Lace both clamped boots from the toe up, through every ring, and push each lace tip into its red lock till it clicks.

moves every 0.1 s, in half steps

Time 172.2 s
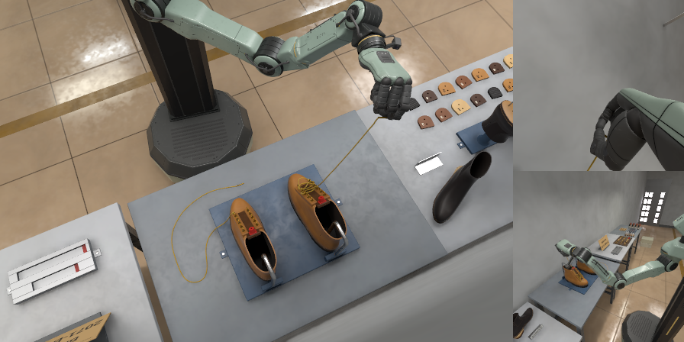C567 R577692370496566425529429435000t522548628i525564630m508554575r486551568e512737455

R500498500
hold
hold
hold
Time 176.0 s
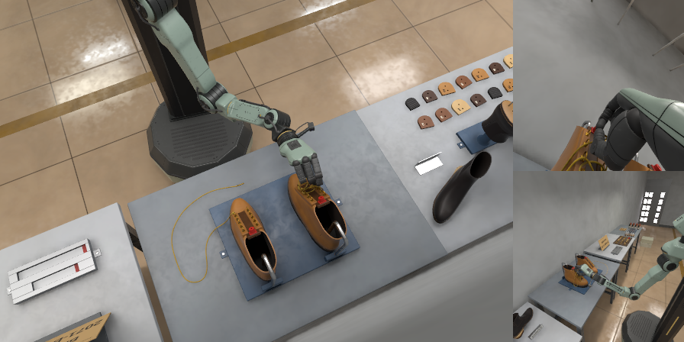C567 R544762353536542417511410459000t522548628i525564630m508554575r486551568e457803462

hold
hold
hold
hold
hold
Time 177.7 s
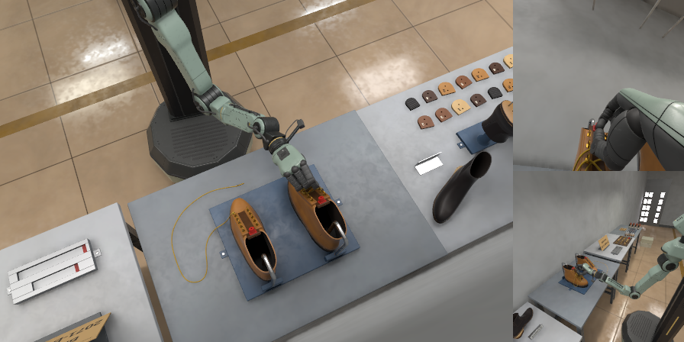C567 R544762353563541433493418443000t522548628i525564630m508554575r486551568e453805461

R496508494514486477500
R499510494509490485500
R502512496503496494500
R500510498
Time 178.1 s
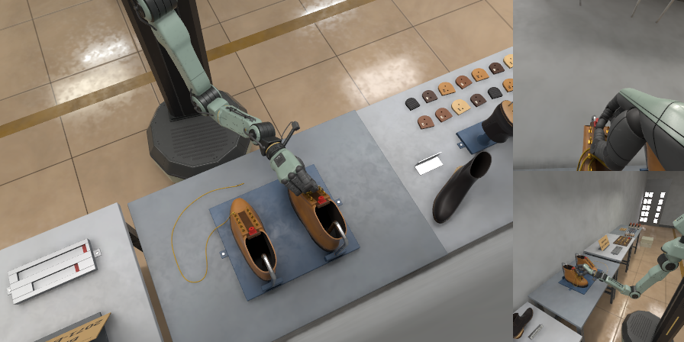C567 R544764352570538440489422438000t522548628i525564630m508554575r486551568e451805460

hold
hold
hold
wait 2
R500500500505496510500
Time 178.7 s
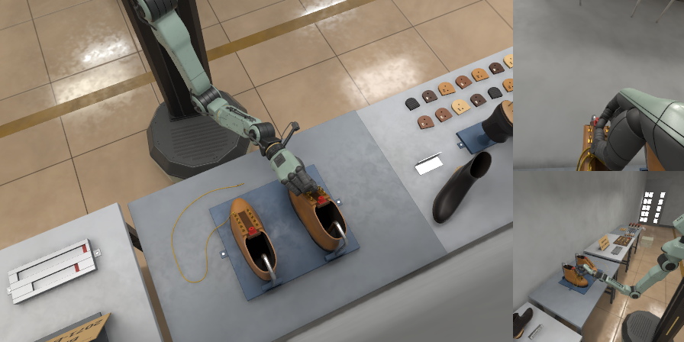C567 R544765352570539440490423438000t522548628i525564630m508554575r486551568e451805460

R500500500508492519500
R502500500508490523500
R502502500508488525500
R502500500508488525500
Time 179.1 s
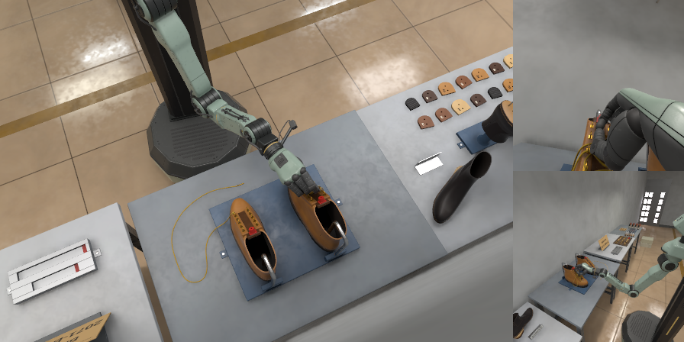C567 R544766352566555448509426433000t522548628i525564630m508554575r486551568e452803457

R502500502508490525500
R502502502508490525500
R502500500508490523500
R496502496505492516500
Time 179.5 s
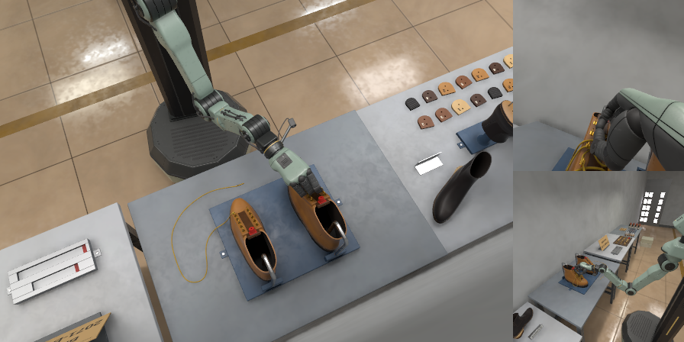C567 R544767353558569456527433430000t522548628i525564630m508554575r486551568e455800451

R489502493503498506500
R489502493501506506500
R491502493497512510500
R494502495493516515500
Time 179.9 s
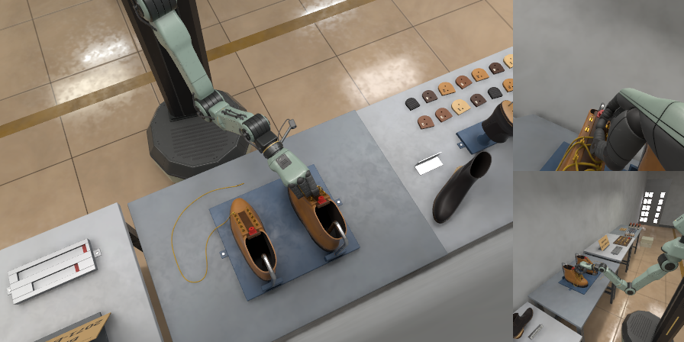C567 R541768351551572453527434430000t522548628i525564630m508554575r486551568e456799450

R492502495494518519500
R492498495493518517500
R492498497493518517500
R494500499497512510500
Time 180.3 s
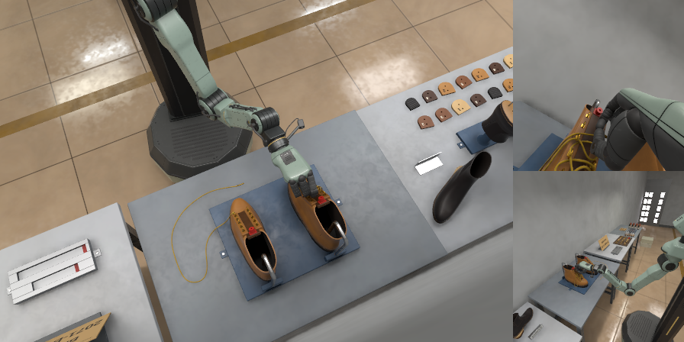C567 R539768350537574444526434429000t522548628i525564630m508554575r486551568e460798451

hold
hold
Rt500504498i501496498
Rt500502499i500498499
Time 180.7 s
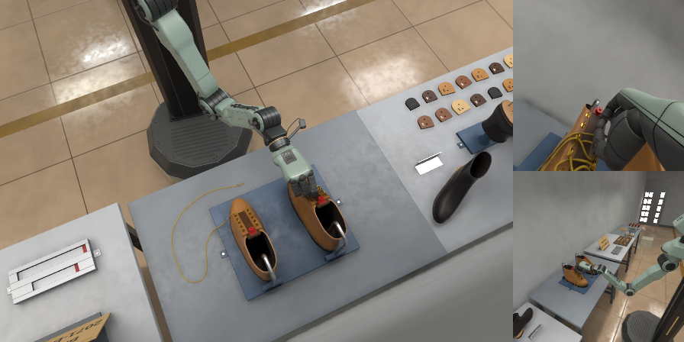C567 R539768350534575443526434429000t522548628i525564630m508554575r486551568e460798451

Rt500499500i500501500
hold
Rt500499500i500501500
Rt500498500i499502500
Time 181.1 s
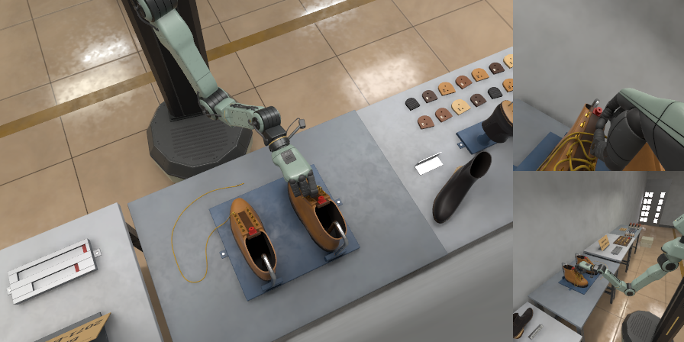C567 R539768350534575443526434429000t522547628i525565630m508554575r486551568e460798451

Rt500497500i499504500
Rt500497500i499505500
Ri499505501
Ri499505501
hold
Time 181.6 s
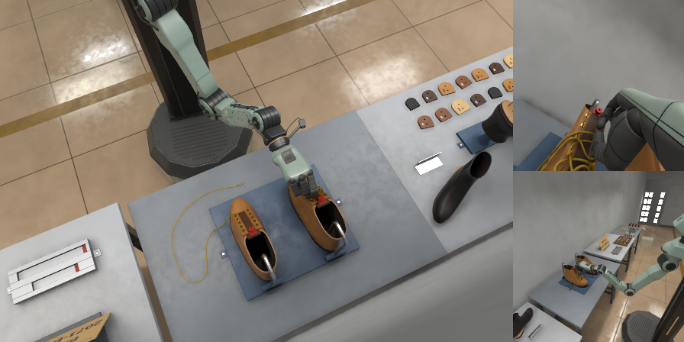C567 R539768350535575443526434429000t522544628i525568630m508554575r486551568e460798451

R496494504
R495488510
R489486513501494494500m500499502r500499502
R485486511503490488500t500499500i500499500m500499507r500498506
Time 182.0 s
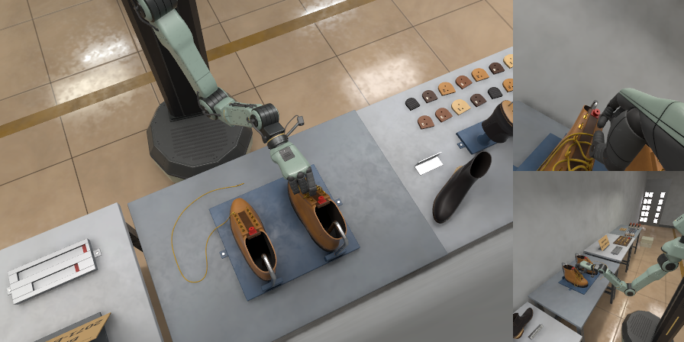C567 R538765352537574444526434429000t522544628i524572631m508554576r486551568e459798452

R480492500505484484500r500497508
R477498492504480480500m500500507r500498507
R477506486504480476500m500500507r500500505
R479508486504480476500m500500506r500500504
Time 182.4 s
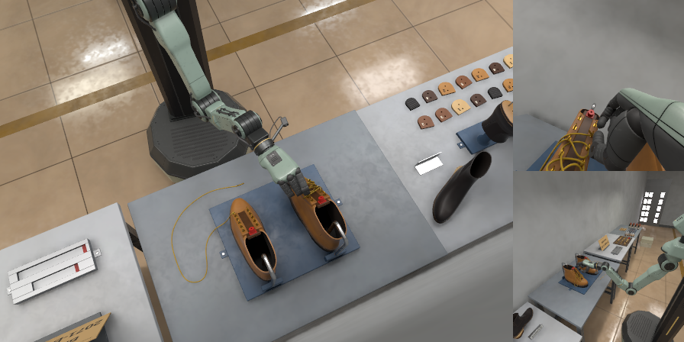C567 R534765351554569453525433431000t522543628i524571631m508553585r486548577e452801451

R485510483504482482500m500499504
R492514483503488486500m500500502
R497510488501494492500
hold
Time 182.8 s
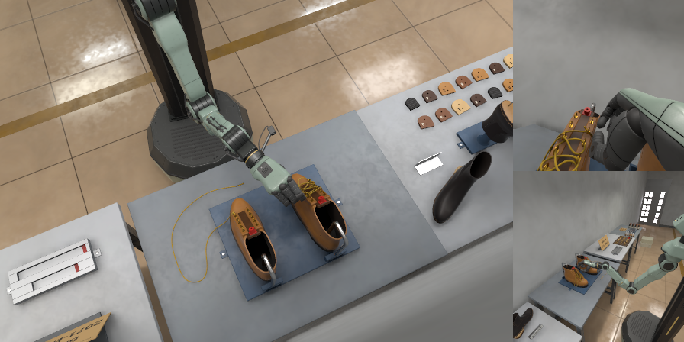C567 R532767348566564460524431432000t522543628i524571631m508552589r486548580e447802450

hold
hold
hold
R500504498511498489500
R500508498520496480500
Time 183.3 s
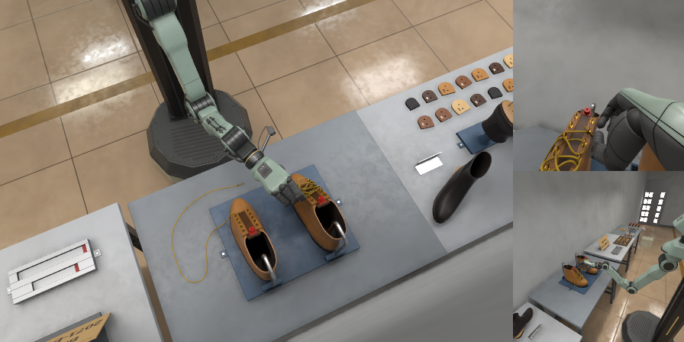C567 R532767348568563462523433429000t522543628i524571631m508552589r486548580e447802449

R500512496522496478500
R502512496522498480500
R506510496517498487500
R510510497509498491500
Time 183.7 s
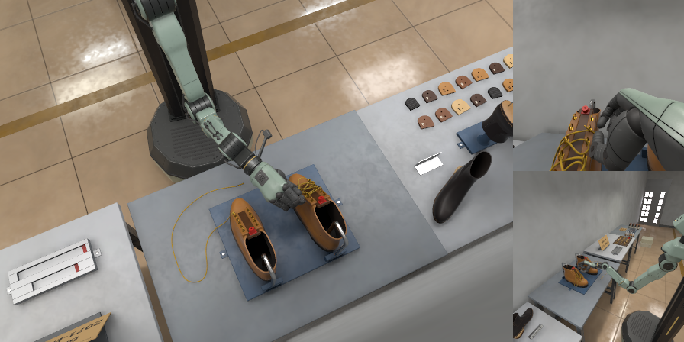C567 R533769348578557474516442420000t522543628i524571631m508552589r486548580e445802449

R510508497
R508506497
hold
R502502500
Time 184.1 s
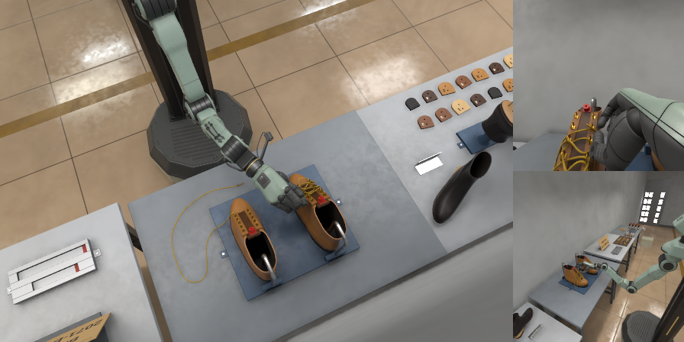C567 R535771347579556475515443419000t522543628i524571630m508552589r486548580e446802448

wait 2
Rt500503500i500497500
Rt500504500i501495500
hold
Rt500503500i501495500
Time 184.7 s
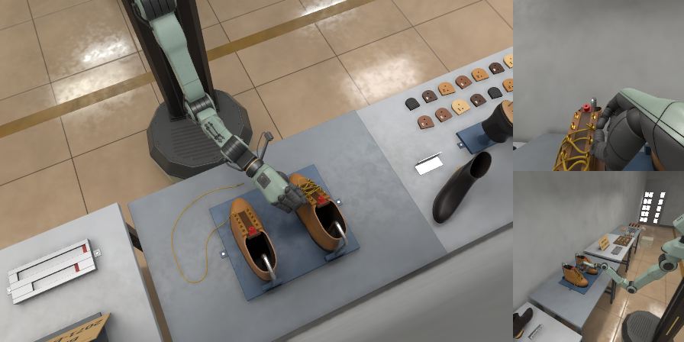C567 R535771347579556475515443419000t522547628i525566630m508553589r486548580e446802448

Rt500503500i500496500
hold
Rt500503500i500496499
Rt500501499i500498499
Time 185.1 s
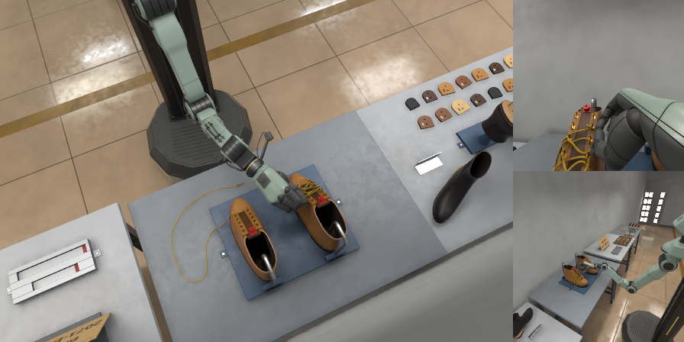C567 R535771347579556475515443419000t522548629i525564631m508553589r486548580e446802448

Rt501504498i501495498m500500497r500501497
Rt501506496i501493496m500500496r500500496
R498502496
R493504493m500500496r500500497
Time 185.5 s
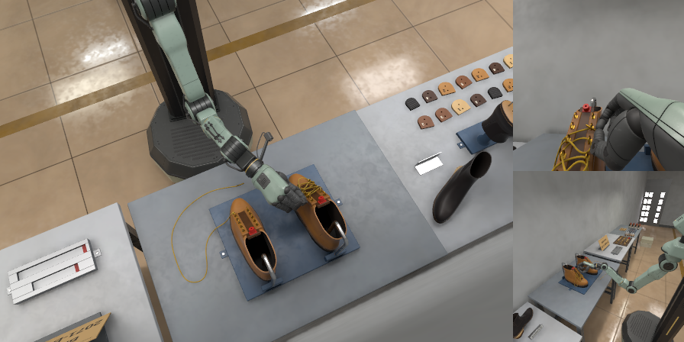C567 R535771347579556475515443419000t522548629i525564631m508553585r486548576e446802448

R491506487m500500496r500500497
R487504485m500500496r500500497
R483500489m500500496r500501497
R478494496m500500496r500501497
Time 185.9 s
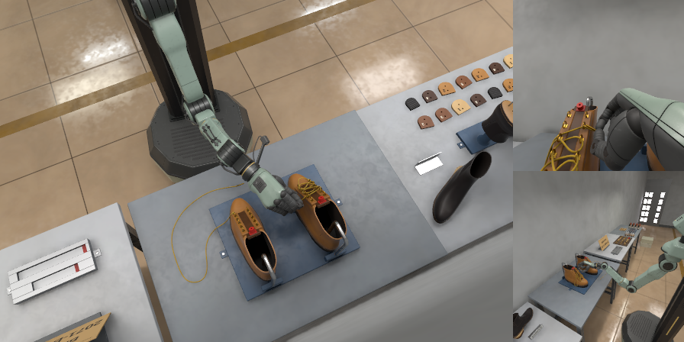C567 R531771344579556475515443419000t522548628i525563631m508553580r486549572e445801447

R474486502
R475476508m500501497r500501497
R475470512
R477468516
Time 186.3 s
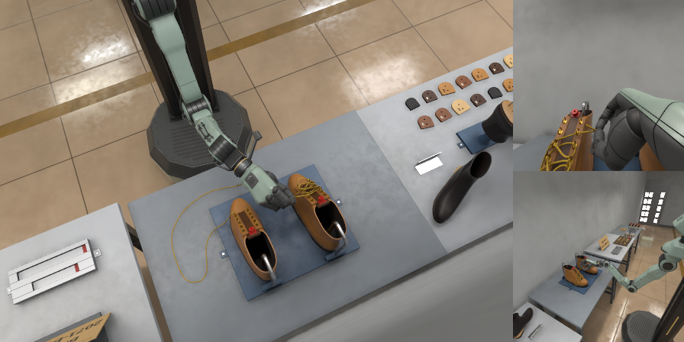C567 R526766346579556475515443419000t522548628i525563631m508554577r486550569e443802447

R483474513m500500499r500502498
hold
hold
hold
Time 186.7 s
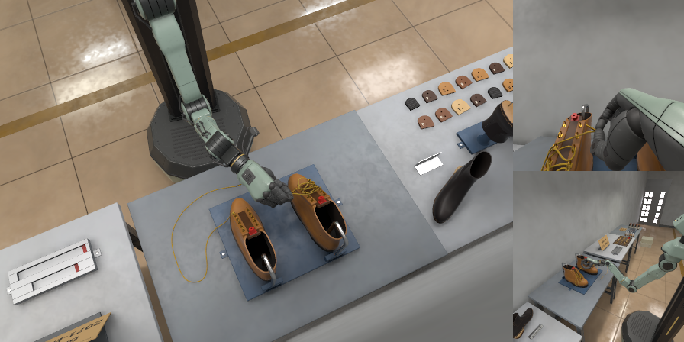C567 R524764348579556475515443419000t522548628i525563631m509554576r486552567e442802447

hold
hold
R496472496496500504500
R491442493495502506500
R489422489491502509500
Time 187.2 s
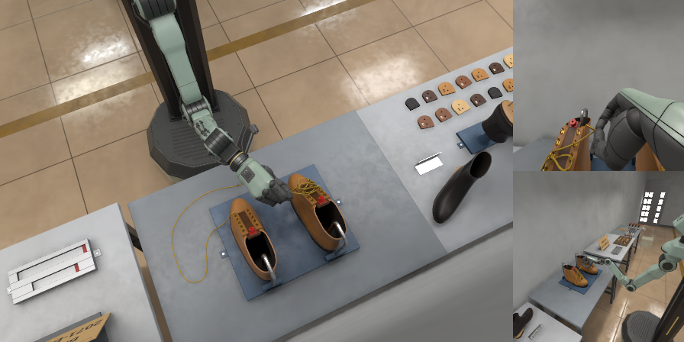C567 R523757347577558473516442420000t522548628i525563631m509554576r486552567e443800444

R487412487489502511500
R487402487489502513500
R487398487489502513500
R487396487487504513500
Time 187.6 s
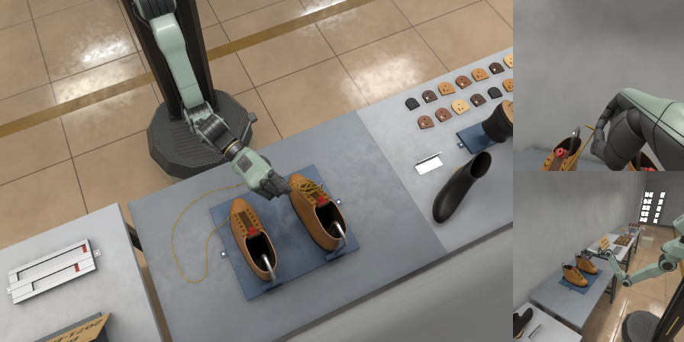C567 R521739344572561468520437425000t522548628i525563631m509554576r486552567e448790431

R487398487487504513500
R487398487487502513500
R487400487487502513500
R487410489489504513500
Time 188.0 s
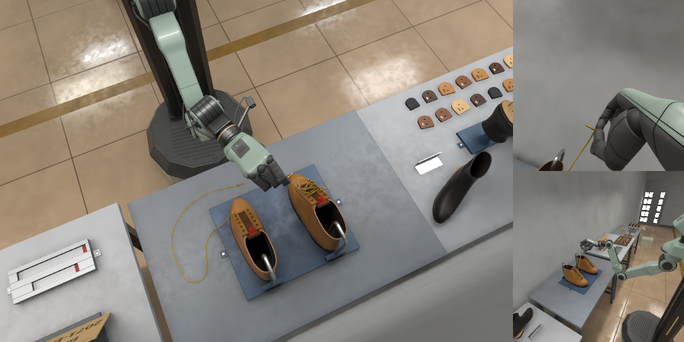C567 R517714340564565459525432432000t522548628i525563631m509554576r486552567e453775419

R489422491491504511500
R493436493493502507500
R493452493492500505500
R496474496
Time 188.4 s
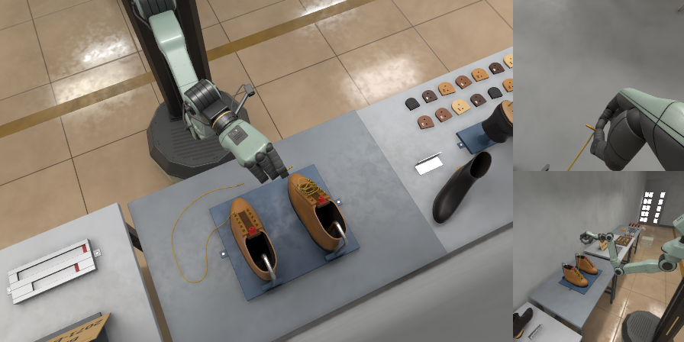C567 R515700338559566454529429435000t522548628i525563631m509554576r486552567e456764412

R498492498
hold
hold
hold
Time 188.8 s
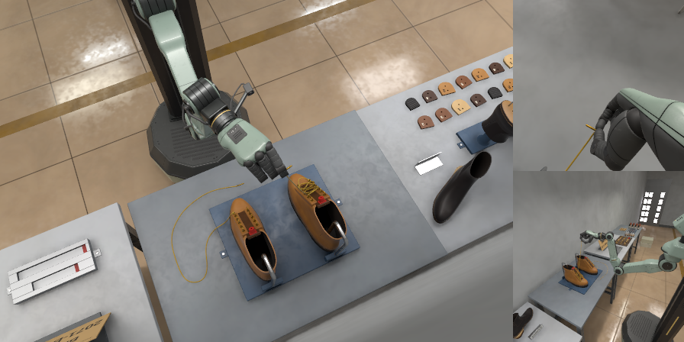C567 R515699338559566454529429436000t522548628i525563631m509554576r486552567e455763411

hold
hold
hold
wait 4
R504520502500504504500
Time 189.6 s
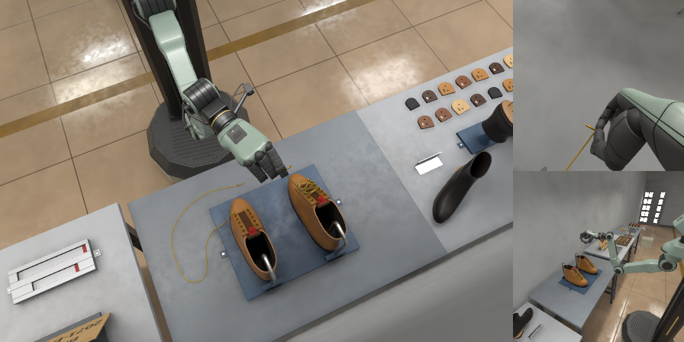C567 R515699338559566454529429436000t522548628i525563631m509554576r486552567e455763411

R506542503499508506500
R510562505497508506500
R513576507497510508500
R515588507497514510500
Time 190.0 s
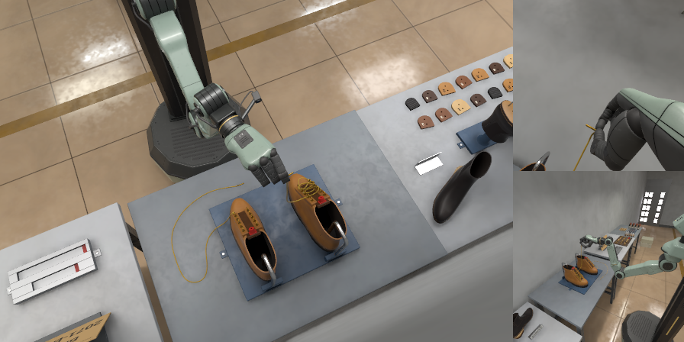C567 R516712339552568449528429435000t522548628i525563631m509554576r486552567e457772418

R517598509497514510500
R517604509497516510500
R517606507495516512500
R517604507495516512500
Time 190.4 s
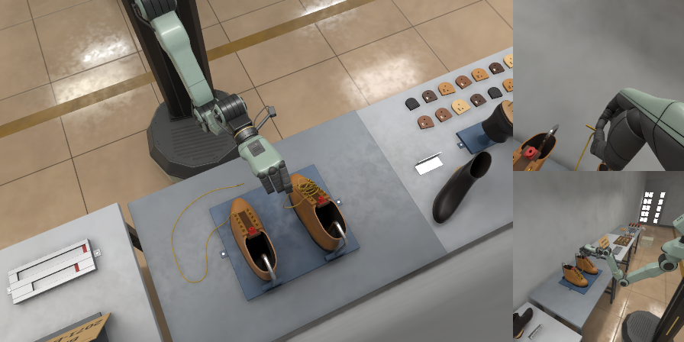C567 R519735340540570441527430434000t522548628i525563631m509554576r486552567e458787433

R519602508495516510500
R525592512495516512500
R531576515495518512500
R546550520495522514500
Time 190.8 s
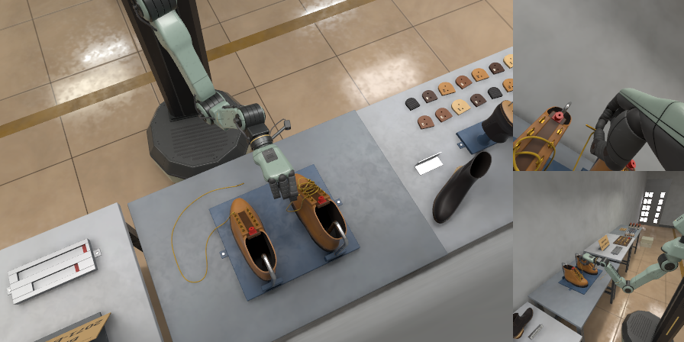C567 R524755342526571434524430433000t522548628i525563631m509554576r486552567e459796446

R556526525495524514500
R551514530497520512500
R539514531497514508500
R524516528498508504500
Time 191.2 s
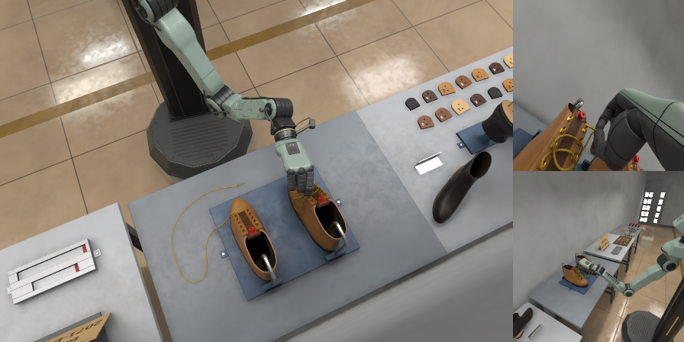C567 R534760348509570430521429432000t522548628i525563631m509554576r486552567e467794452

R518520527
R514520519
R513520511
R510516501
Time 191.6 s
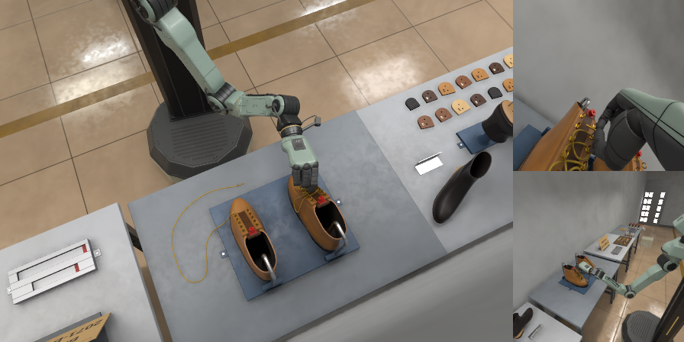C567 R537764352508570429520429432000t522548628i525563631m509554576r486552567e468796456

R505512494
R501506494
hold
hold
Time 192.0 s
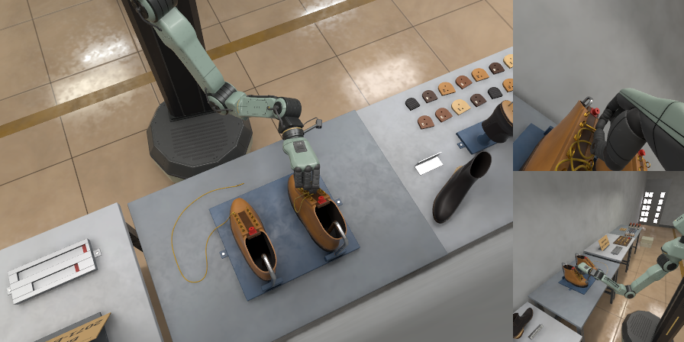C567 R538766352508570429520430432000t522548628i525563631m509554576r486552567e468796456

hold
R500502498
hold
R506504499
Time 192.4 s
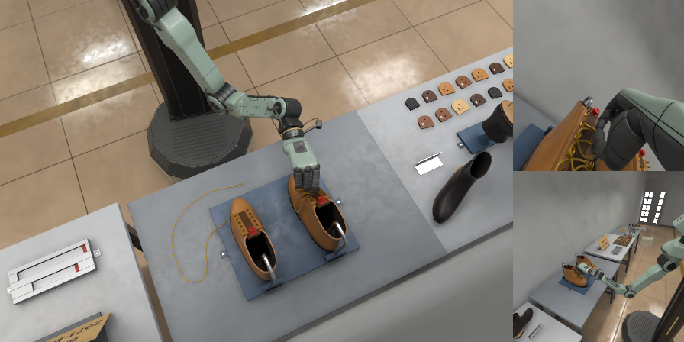C567 R538766351508570429520430432000t522548628i525563631m509554576r486552567e468796456

R510504501
R510502501502496498500
R510502499503492492500
R508504499503488486500
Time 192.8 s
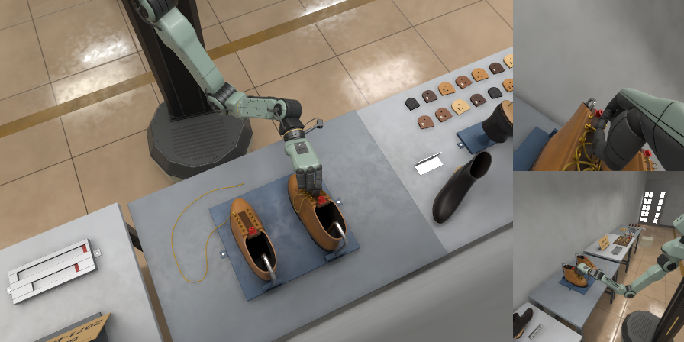C567 R541767352514571431520430432000t522548628i525563631m509554576r486552567e468796455

R506506499505484484500
R508506497505480484500
R508504497504480482500
R506504499504482482500
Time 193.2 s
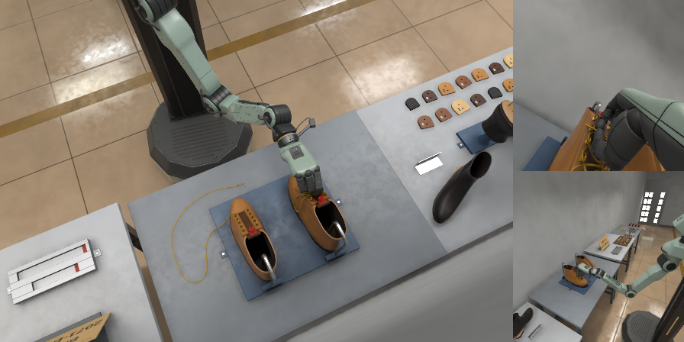C567 R544768351533570437520430432000t522548628i525563631m509554576r486552567e463798455

R504502500505484484500
R504500500503490490500
hold
hold
hold
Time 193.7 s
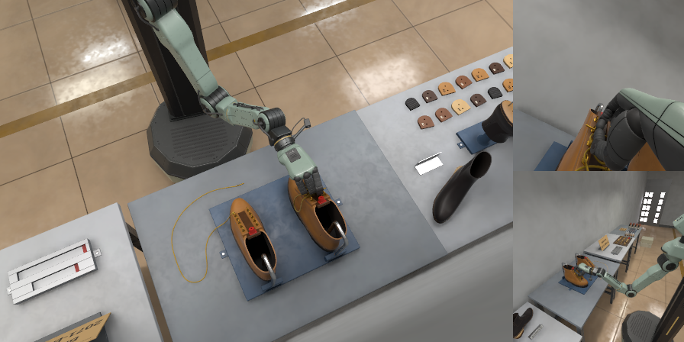C567 R545768352541569440520429432000t522548628i525563631m509554576r486552567e460799454

Rt501505498i501495497m500500501r500499501
Rt500501499i500500498m500499506r500498505
Rt500496500i499505499m499501509r500497508
Rt500494501i499507500m499499511r500499506
Rt500494501i499506501r500499507
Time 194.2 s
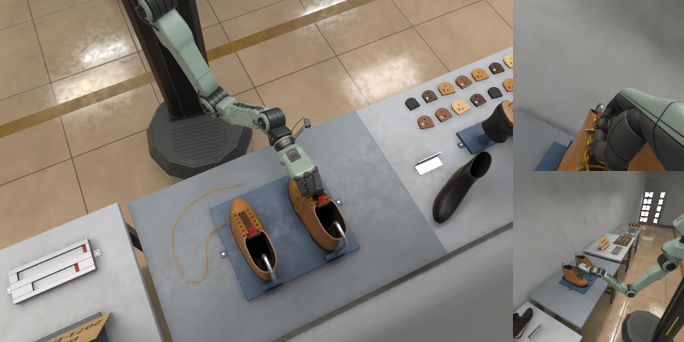C567 R545768352541569440520430432000t522545628i525568630m508553585r486549574e460799454

Rr500499506
R496498502t500499500m500500502
R491492507
R487486509
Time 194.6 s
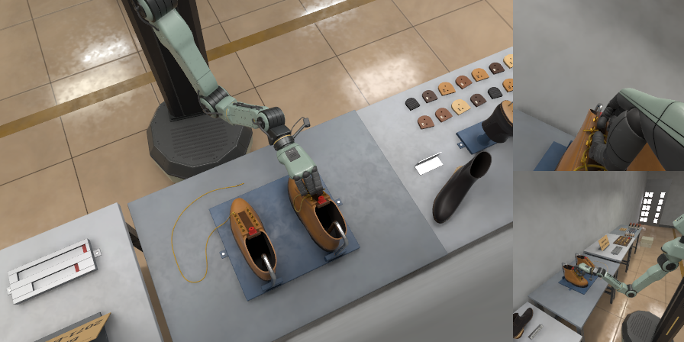C567 R544768352541569440520429432000t522542629i524571631m508552589r486548580e460799455

R487486511
R491488509
hold
hold
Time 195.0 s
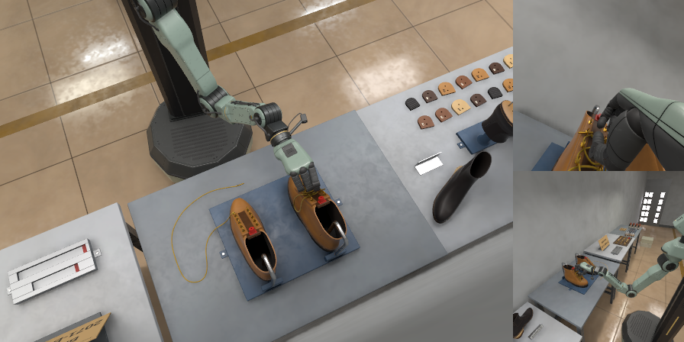C567 R542765354541569440520429432000t522542629i524571631m508552589r486548580e459800455

hold
R504500504497504512500
R513498507494508525500
R517498509494510529500
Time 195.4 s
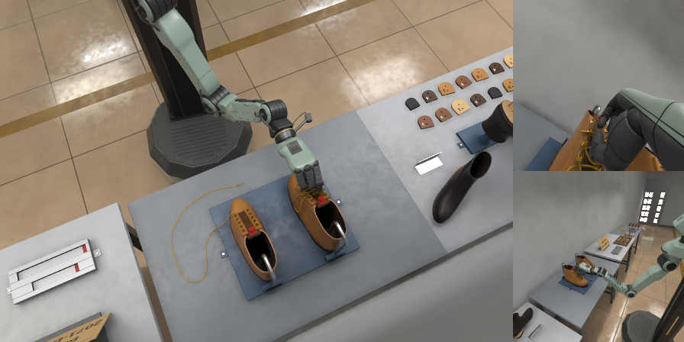C567 R543765355530572437526430433000t522542629i524571631m508552590r486548580e462798455

R517500509495510531500
R517502507493510531500
R517500507492510529500
R517502509494510529500
